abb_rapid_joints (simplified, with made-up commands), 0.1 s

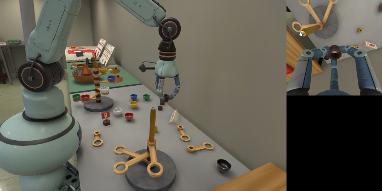R joints 29 16 103 4 56 -67, 411 -222 322, 1 0 -100, 81 59 1, 29, tips 0 -21 146, 20 12 147, -20 11 146. Torso joints 301. Base. Camera 67 -743 595, 39 83 -40, 91 -42 2
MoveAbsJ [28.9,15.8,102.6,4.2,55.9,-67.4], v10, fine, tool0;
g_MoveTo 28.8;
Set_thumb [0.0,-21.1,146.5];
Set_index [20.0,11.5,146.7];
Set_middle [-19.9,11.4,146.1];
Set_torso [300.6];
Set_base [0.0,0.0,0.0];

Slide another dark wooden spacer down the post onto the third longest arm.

MoveAbsJ [33.5,11.9,103.4,4.4,59.5,-59.2], v300, fine, tool0;
g_MoveTo 14.1;
Set_thumb [0.0,-9.7,141.9];
Set_index [4.9,2.0,138.8];
Set_middle [-5.8,3.3,139.3];
